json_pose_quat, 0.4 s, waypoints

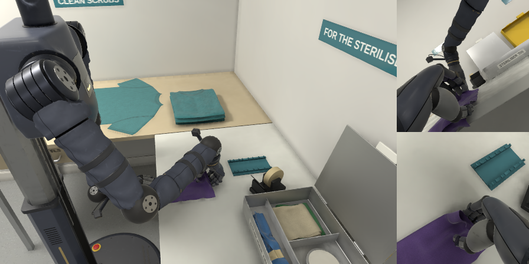R 459 -71 879, -47 12 -88, 85 33 -41, 26, tips 15 26 124, 21 67 125, 4 67 126, -13 68 121, -28 70 110. L 273 -110 877, 83 -25 -50, -48 15 -86, 28, tips 15 -23 125, 21 -66 125, 4 -66 125, -12 -67 122, -28 -68 109. Base. Camera 236 -794 1611, 23 80 -56, 96 -28 -1
{"right": {"position": [0.459, -0.071, 0.879], "rotation": [0.230, -0.573, -0.781, 0.092], "gripper": 0.026, "thumb": [0.015, 0.026, 0.124], "index": [0.021, 0.067, 0.125], "middle": [0.004, 0.067, 0.126], "ring": [-0.013, 0.068, 0.121], "little": [-0.028, 0.070, 0.110]}, "left": {"position": [0.273, -0.110, 0.877], "rotation": [0.296, -0.516, 0.697, -0.401], "gripper": 0.028, "thumb": [0.015, -0.023, 0.125], "index": [0.021, -0.066, 0.125], "middle": [0.004, -0.066, 0.125], "ring": [-0.012, -0.067, 0.122], "little": [-0.028, -0.068, 0.109]}, "base": [0.000, 0.000, 0.000]}

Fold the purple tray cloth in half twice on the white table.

{"right": {"rotation": [0.225, -0.572, -0.784, 0.092], "gripper": 0.027, "thumb": [0.015, 0.025, 0.124], "little": [-0.028, 0.070, 0.109]}, "left": {"gripper": 0.013, "thumb": [0.015, -0.031, 0.124], "index": [0.021, -0.058, 0.125], "middle": [0.004, -0.058, 0.125], "ring": [-0.012, -0.059, 0.122], "little": [-0.028, -0.060, 0.109]}, "base": [0.000, 0.000, 0.001]}
